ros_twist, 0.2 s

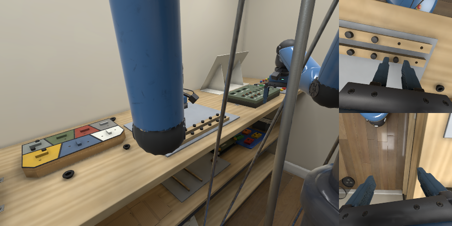R 456 -353 88, 0 0 -100, 74 67 0, 94. L 400 131 60, 0 0 -100, -50 87 0, 30. Base. Camera -189 230 364, 92 -13 -38, -16 -98 -6

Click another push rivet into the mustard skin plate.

right_twist: {linear: {x: 0.000, y: 0.000, z: 0.000}, angular: {x: 0.00, y: 0.00, z: 0.00}}
right_gripper: {position: 0.094}
left_twist: {linear: {x: 0.000, y: 0.000, z: -0.046}, angular: {x: 0.00, y: 0.00, z: 0.00}}
left_gripper: {position: 0.030}
cmd_vel: {linear: {x: 0.000, y: 0.000}, angular: {z: 0.00}}
